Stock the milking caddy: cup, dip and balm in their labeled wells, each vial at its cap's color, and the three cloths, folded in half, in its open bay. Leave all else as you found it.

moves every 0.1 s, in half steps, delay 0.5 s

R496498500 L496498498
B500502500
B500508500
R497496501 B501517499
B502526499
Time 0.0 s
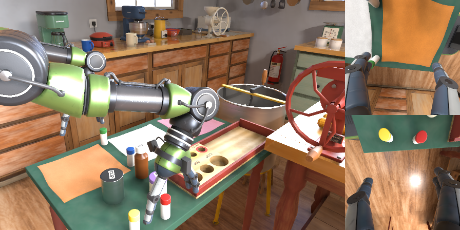C524 R502609366500600500570500572126t500425646i512574647m488574647e438527347 L420609460500600500430500428126t500575645i512426647m488426647e362521434

B502535498
B502543498
B503550498
B504556498
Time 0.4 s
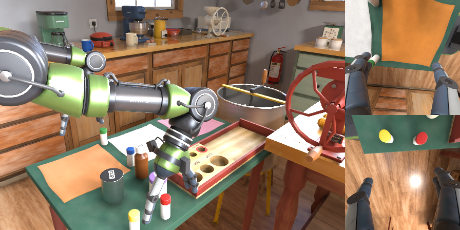C524 R500610367499600500570500572126t500425646i512574647m488574647e435527349 L419609461499600500430500428126t500575645i512426647m488426647e360521436

B504561498
B504566497
B504570497
B504573497
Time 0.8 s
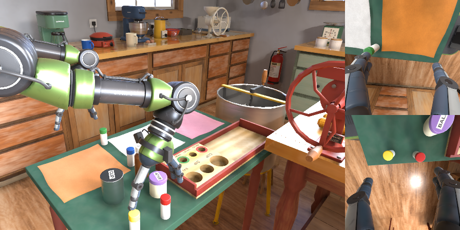C524 R489609380500600500570500571126t500425646i512574647m488574647e424527361 L407609474500600500430500429126t500575645i512426647m488426647e349521448

B504575497
B504575497
B504575497
B504573497
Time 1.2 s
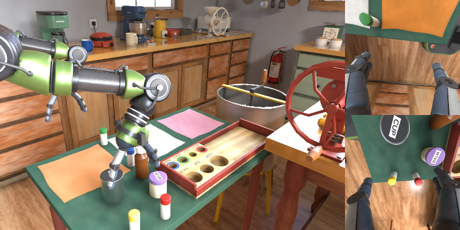C524 R472610398500600500571500571126t500425646i512574647m488574647e407527380 L391609493500600500429500429126t500575645i512426647m488426647e332521468

B504570497
B504566497
B504562497
B503557498
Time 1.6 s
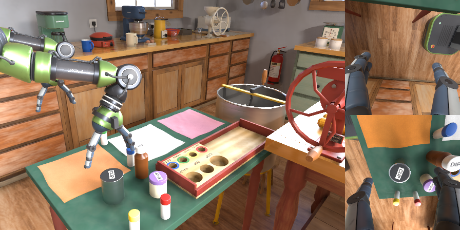C524 R451609420500600500571500570126t500425646i512574647m488574647e386527402 L371609515500600500429500430126t500575645i512426647m488426647e312521490

B503550498
B502542498
B502534498
B501527499
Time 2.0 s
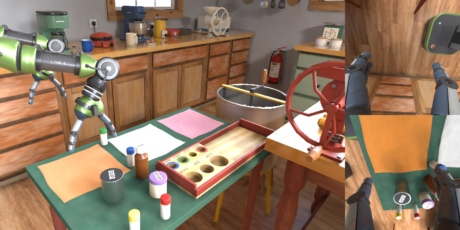C524 R433609439500600500572500569126t500425646i512574647m488574647e368527422 L354609535500600500428500431126t500575645i512426647m488426647e295521511

B501518500
B501509500
B502503498
B504503495
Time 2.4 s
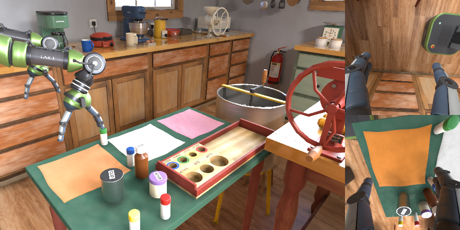C524 R421609452500600500572500569126t500425646i512574647m488574647e356527435 L342609549500600500428500431126t500575645i512426647m488426647e283521524

B508505490
L497498501 B512509485
B516512480
B520515476
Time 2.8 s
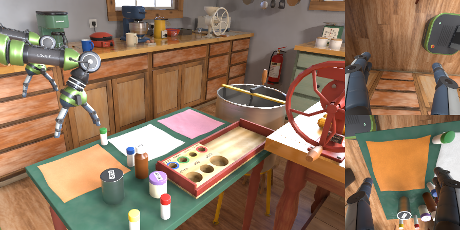C524 R418609455500600500572500569126t500425646i512574647m488574647e353527439 L339609552500600500428500431126t500575645i512426647m488426647e281521528

B524517471
B528519466
B532522462
B535524458
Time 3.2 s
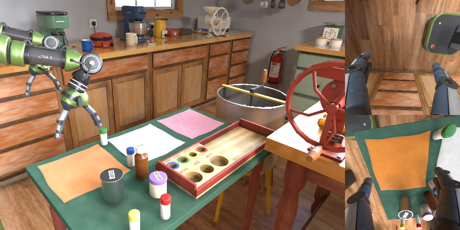C524 R419609453500600500575500566126t500425646i512574647m488574647e354527440 L345609553500600500425500434126t500575645i512426647m488426647e285521532

B538526454
B542528450
B545530446
B548532443
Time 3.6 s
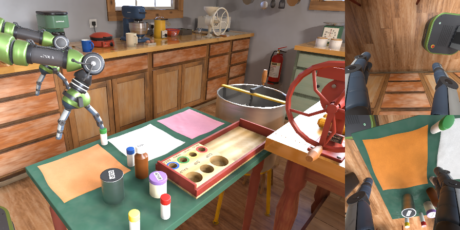C524 R422609451500600500581500559126t500425646i512574647m488574647e356527443 L357609557500600500419500441126t500575645i512426647m488426647e296520541

B550533440
B553535437
B555536435
B557537433
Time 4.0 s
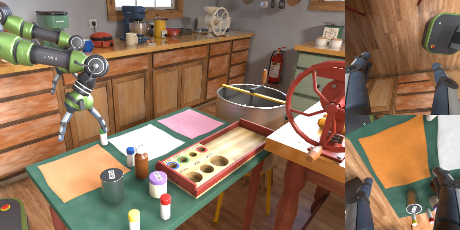C524 R426609446500600500588500547126t500425646i512574647m488574647e359527448 L377609560500600500412500453126t500575645i512426647m488426647e314521553

B558538431
B560539429
B561540427
B562540426
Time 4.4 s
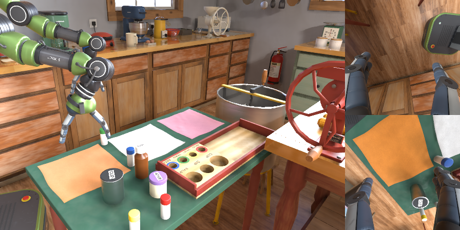C524 R430609439500600500595500531126t500425646i512574647m488574647e365527452 L401609560500600500405500469126t500575645i512426647m488426647e338520564

B563540426
B563540426
B563540426
B563540426
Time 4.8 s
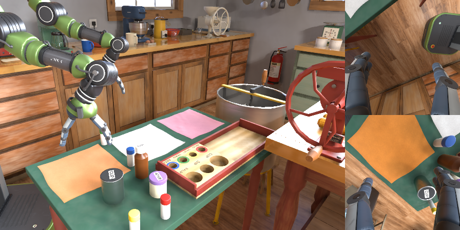C524 R432609430500600500599500511126t500425646i512574647m488574647e371527457 L429609555500600500401500489126t500575645i512426647m488426647e368521572

B562540426
B561540427
B560539429
B559538431
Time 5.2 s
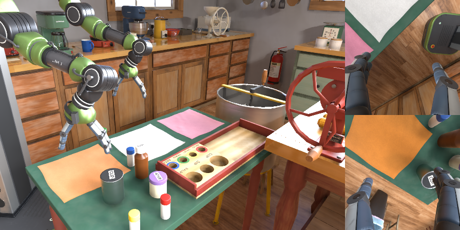C524 R434609421500600500599500490126t500425646i512574647m488574647e379527459 L457609543500600500401500510126t500575645i512426647m488426647e400521572

R497498501 B557537433
B555536435
B553534437
B550533440
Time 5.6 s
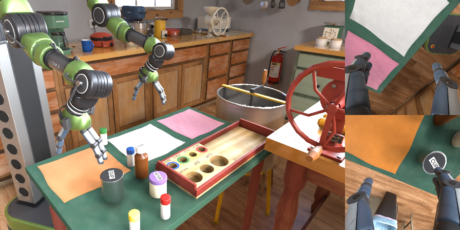C524 R433609412500600500595500469126t500425646i512574647m488574647e387527460 L480609527500600500405500531126t500575645i512426647m488426647e431521567

B547532443
B544530446
B542528450
B538526454
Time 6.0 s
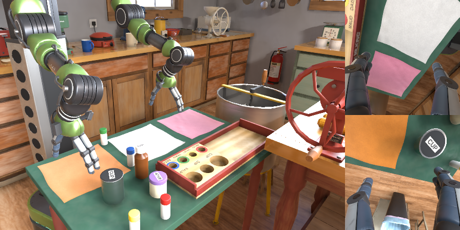C524 R430609403500600500588500452126t500425646i512574647m488574647e395527460 L499609508500600500412500548126t500575645i512426647m488426647e458521556

B535524458
B531521462
B528519467
B524517471
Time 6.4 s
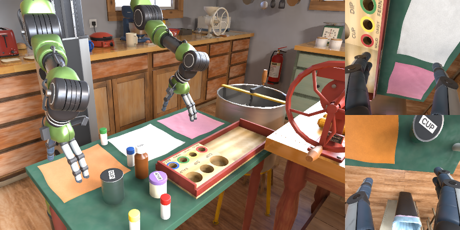C524 R427609397500600500579500439126t500425646i512574647m488574647e400527459 L511609490500600500421500561126t500575645i512426647m488426647e477521544

B520515475
B516512480
B512508486
B508505491
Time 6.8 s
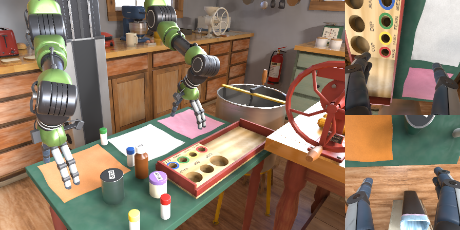C524 R424609393500600500572500431126t500425646i512574647m488574647e405527457 L518609475500600500428500569126t500575645i512426647m488426647e491521534

B504503495
hold
hold
hold
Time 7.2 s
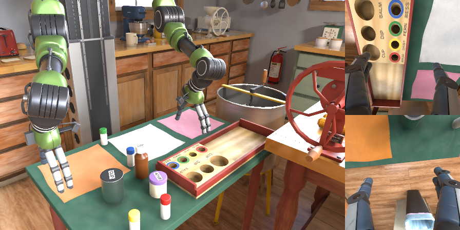C524 R423609391500600500568500427126t500425646i512574647m488574647e407527456 L521609468500600500432500573126t500575645i512426647m488426647e497521527

hold
hold
R505498504500492500500t500506500i500494500m500494500 L507500508500508500500
R509498509500484500500t500512500i500488500m500488500 L515502516500518500500
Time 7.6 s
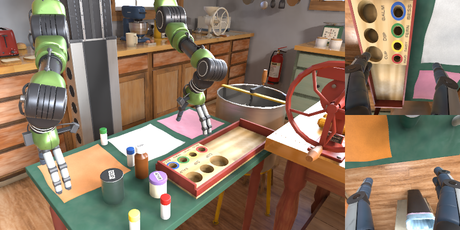C524 R422609391500600500567500426126t500425646i512574647m488574647e407527456 L521609466500600500433500574126t500575645i512426647m488426647e498521526

R514496513500472500500t500511500i500489500m500489500 L524502524500530500500
R517496515500466500500t500511499i500490499m500490499 L530504531500540500500
R519496516500460500500t500503500i500498500m500498500 L535504534500546500500
R521498516500458500500t500516501i500488501m500488501 L535504534500548500500
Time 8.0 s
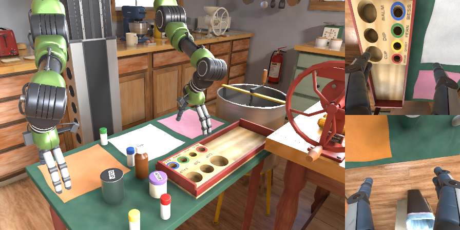C524 R422609390500600500568500427126t500427646i512572647m488572647e407527456 L521609467500600500433500575126t500575645i512426647m488426647e498521526

R521498516500458500500t500503500i500498500m500498500 L535504534500546500500
R524498515498458499500t500515501i500488501m500488501 L531504532500546500500
R523498517498458499500t500495499i500502499m500502499 L531504534500546500500
R522496515498458499500t500495499 L530502531500548500500
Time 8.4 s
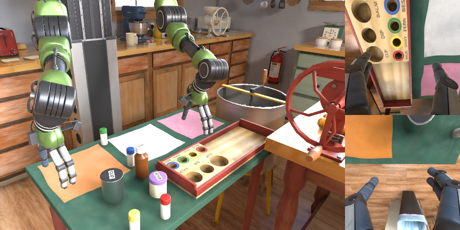C524 R425609392500600501580500440102t500440646i512559647m488559647e409529459 L526610471500600500450500587126t500575645i512426647m488426647e499521527

R521496516499458502500 L529502533498548499500
R522496515499458502500 L528502530499546497500
R521498516500458500500 L528502530501546498500
R522498515500458500500 L527500528501546498500
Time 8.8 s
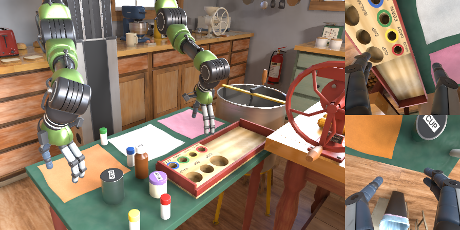C524 R429609394500600500593500462083t500451647i512551648m488551648e410532464 L532611476499600500476500597126t500575645i512426647m488426647e499524530

R522498515500458500500 L524500529500548500500
R522498515500458500500 L522500528500548500500
R522496515498458499500 L521500527500546500500
R522496515498460499500 L521500525501546498500
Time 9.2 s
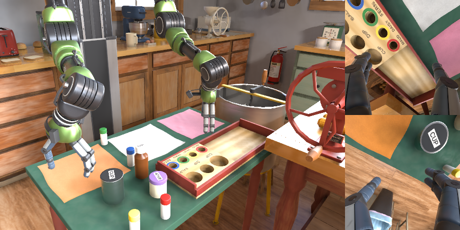C524 R433609397500600500599500486095t500443646i512555647m488555647e411534469 L537612481500600500504500600126t500575645i512426647m488426647e497528535

R519498516498460499500 L519500526499546497500
R522498515500458500500 L516498527499546497500
R522500515500458500500 L513498530498546499500
R522498515500458500500 L507496532500546500500
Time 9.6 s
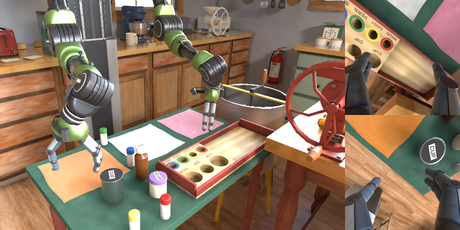C524 R436609399500600500599500512095t500443645i512555647m488555647e411536474 L541612485499600500532500595126t500575645i512426647m488426647e495532541

R522498515498458499500 L503496537500548500500
R519498516500458500500 L499496539501548498500
R520496514498458499500 L496496542500548500500
R520498514500458500500 L493496543500546500500
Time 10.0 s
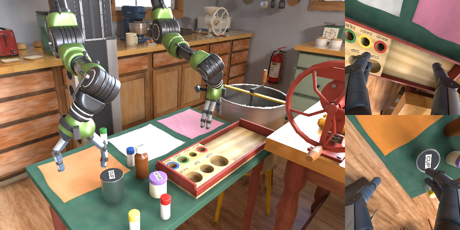C524 R440609401500600500593500536095t500443645i512555647m488555647e410538478 L544612489500600500556500583126t500575645i512426647m488426647e492536548

R522498515500458500500 L491494544498546499500
R522498515500458500500 L489494548498546499500
R522498515501458498500 L485494551498546499500
R522498515499460497500 L481494551500546500500
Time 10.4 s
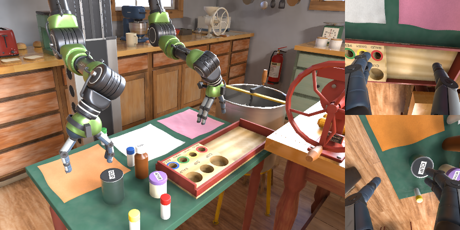C524 R444609403500600500582500558095t500443645i512555647m488555647e409540483 L544612495500600501577500563126t500575645i512426647m488426647e487541557

R520498514499460497500 L478494552500546500500
R519498516498458499500 L476492553500546500500
R520496514500458500500 L475492554500548500500
R522498515500458500500 L470492555500548500500
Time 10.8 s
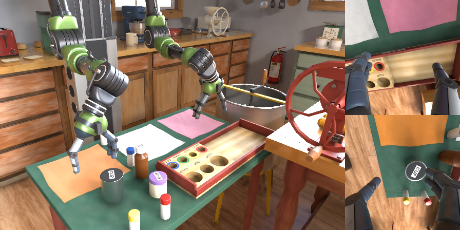C524 R448609405500600500565500576095t500443645i512555647m488555647e407541487 L543611503500600500592500540126t500575645i512426647m488426647e481544569

R523498513500458500500 L469492556500548500500
R521498512498460499500 L468490556498546499500
R518498513500462500500 L469490552498542499500
R516498512501466498500 L470490546498538499500
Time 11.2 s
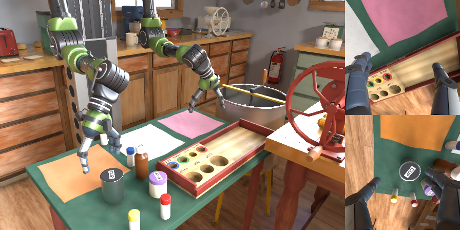C524 R451608407500600500544500590095t500443645i512555647m488555647e405543490 L539610512499600500599501513126t500575645i512426647m488426647e473546580

R513498510501472498500 L477492536500530500500
R510500507501480498500 L482494525500522500500
L489496515
hold
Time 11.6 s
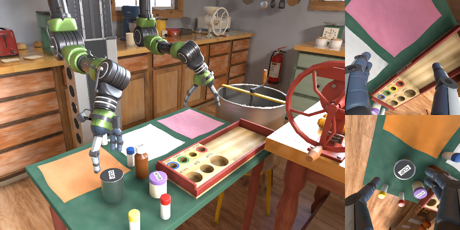C524 R455608409500600500521500598095t500443645i512555647m488555647e404543492 L534608521500600500599500485126t500575645i512426647m488426647e465546592

hold
R499498502498500499500
hold
hold
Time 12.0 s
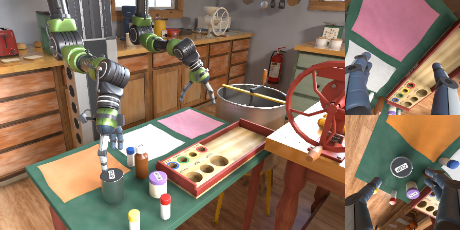C524 R457608410500600501508499600095t500443645i512555647m488555647e403544493 L530607526500600500596500471126t500575645i512426647m488426647e460545598

hold
hold
R497498501 L499500502
R497498503 L498500504
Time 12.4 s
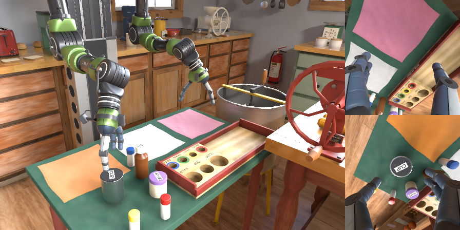C524 R457608410500600500507500600095t500443645i512555647m488555647e403544494 L530607526500600500596500471126t500575645i512426647m488426647e460545598

hold
hold
hold
R499498502
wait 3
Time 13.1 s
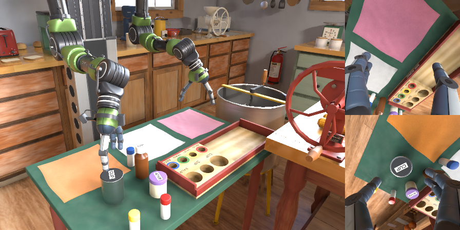C524 R457608411500600500507500600095t500443645i512555647m488555647e403544494 L530607526500600500596500471126t500575645i512426647m488426647e459545598

Re501508498 L499496502e500508500
Re501516498 Le500516500
R499498502e500522500 Le500522500
Re500526500 Le500526500
R499496502e500530500 Le500530500
Re501536498 Le500536500
Re501540498 Le501540498
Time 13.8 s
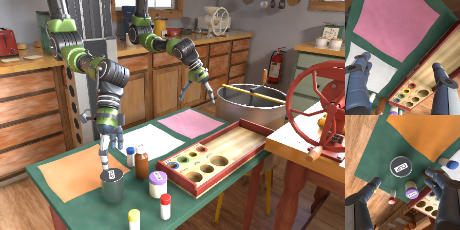C524 R457608411500600500507500600095t500443645i512555647m488555647e403545494 L530607526500600500596500471126t500575645i512426647m488426647e459546599

Re502542496 Le501544498
Re503546497 Le503548497
Re504548495 Le504552495
Re504550495 Le505554494
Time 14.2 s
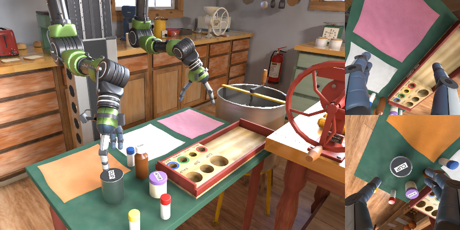C524 R457608411500600500508500600095t500443645i512555647m488555647e402550494 L530607526500600500596500471126t500575645i512426647m488426647e459550599

Re505550494 Le505554494
Re506550492 Le506554492
Re506550492 Le509554491
Re509550491 Le510554489
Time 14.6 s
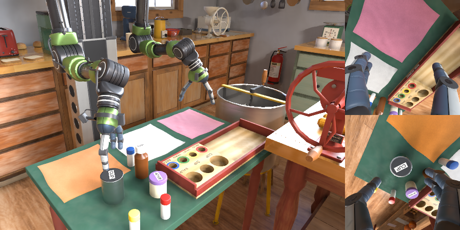C524 R457608411501600500508500600095t500443645i512555647m488555647e403558494 L530607526500600500596500471126t500575645i512426647m488426647e459558598

Re510548489 Le510554489
Re510548489 Le510554487
Re510548487 Le511554485
Re510548487 Le514556484
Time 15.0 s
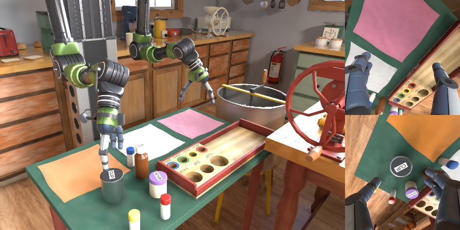C524 R457608411500600500507500600095t500443645i512555647m488555647e403566493 L530607526500600500596500471126t500575645i512426647m488426647e460567597

Re511548485 Le515556483
Re513548486 Le516556481
Re514546484 Le516556479
Re514546484 Le517556477
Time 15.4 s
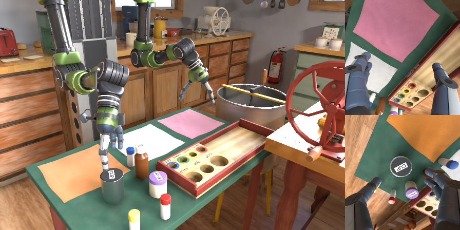C524 R457608411501600500508500600095t500443645i512555647m488555647e404575492 L530607526500600500596500471126t500575645i512426647m488426647e462577596

Re513540486 L497500501e516548481
R497500501e510532487 Le515540483
Re510524489 Le511530485
L499500502
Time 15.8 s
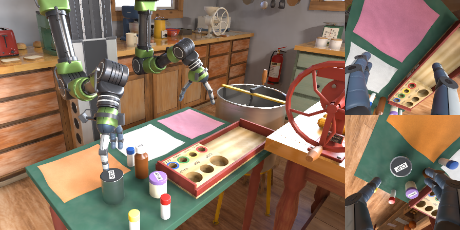C524 R457608411500600500508500600095t500443645i512555647m488555647e406583490 L530607526500600500596500471126t500575645i512426647m488426647e464586593

R499500502e505514494 Le507518490
Re504510495
hold
hold
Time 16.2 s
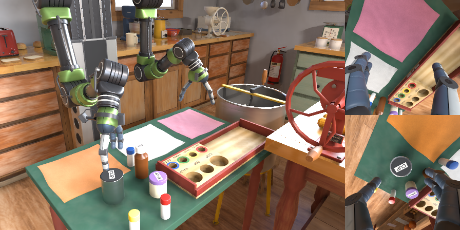C524 R457608411501600500508500600095t500443645i512555647m488555647e408589488 L530607526500600500596500471126t500575645i512426647m488426647e466594590

hold
R497514501t500503500i500498500m500498500
R497528501t500505500i500496500m500496500
R496548500t500502500i500498500m500498500
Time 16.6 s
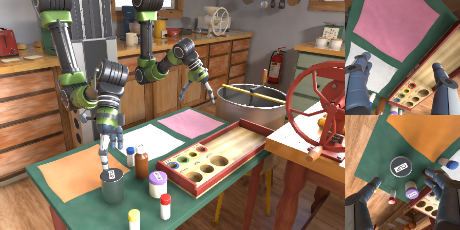C524 R457608411500600500508500600095t500443645i512555647m488555647e409591487 L530607526500600500596500471126t500575645i512426647m488426647e467596589

R496558500
R496566500
R496568498500500500500
R496564500
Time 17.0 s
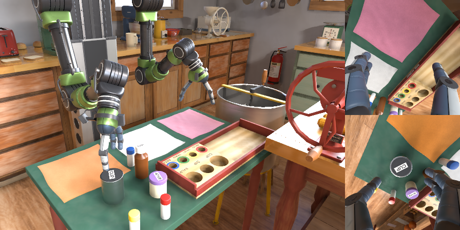C524 R457610410500600500507500600091t500446645i512554646m488554646e408591488 L530607526500600500596500471126t500575645i512426647m488426647e467596589

R496558498
R496544498
R497532501
R497518501
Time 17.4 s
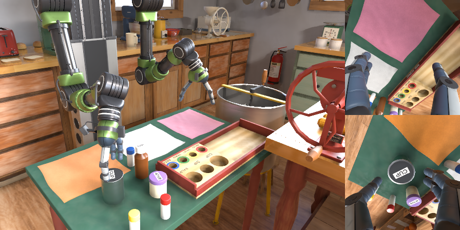C524 R457620410500600500507500600090t500446645i512553646m488553646e406593490 L530607526500600500596500471126t500575645i512426647m488426647e467596589

L499500502
hold
hold
Rt500505500i500495500m500495500
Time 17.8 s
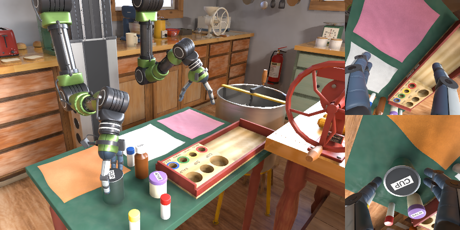C524 R456629410500600501507499600090t500446645i512553646m488553646e404593492 L530607526500600500596500471126t500575645i512426647m488426647e467596589

hold
Rt500505500i500495500m500495500
Rt500505500i500495500m500495500
Rt500505500i500495500m500495500
Rt500505500i500495500m500495500
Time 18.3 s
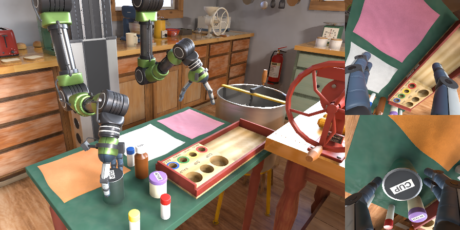C524 R456630410500600500508500600088t500447645i512552646m488552646e404593492 L530607526500600500596500471126t500575645i512426647m488426647e467596589

Rt500505500i500495500m500495500
Rt500505500i500495500m500495500
Rt500505500i500495500m500495500
Rt500499500i500495500m500495500
Ri500495500m500499500
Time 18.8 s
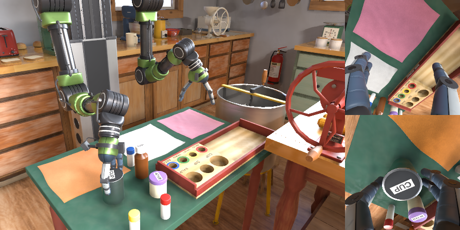C524 R456630410500600500507500600073t500455645i512544646m488544646e404593492 L530607526500600500596500471126t500575645i512426647m488426647e467596589

Rt500505500i500498500m500498500
Rt500513498i500494499m500493499
Rt500520497i500489499m500488499
Rt500519496i500487498m500486498
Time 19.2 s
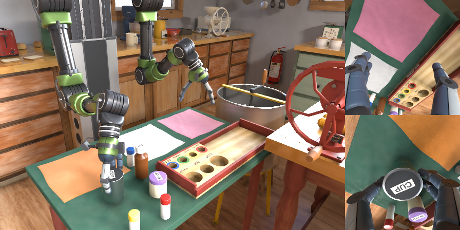C524 R456630410500600500507500600065t500458646i512540646m488540647e404593492 L530607526500600500596500471126t500575645i512426647m488426647e467596589

Rt500519497i500485498m500484498
hold
hold
R499474502
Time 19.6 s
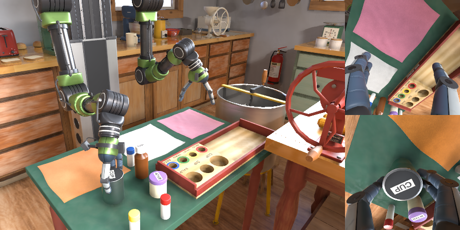C524 R456630410500600500507500600063t500460645i512539646m488539646e404593492 L530607526500600500596500471126t500575645i512426647m488426647e467596589

R501446503499498502500
R505414503
R509400504499496502500
R523400506500496500500
R542408513500494500500
R571426522500492500500
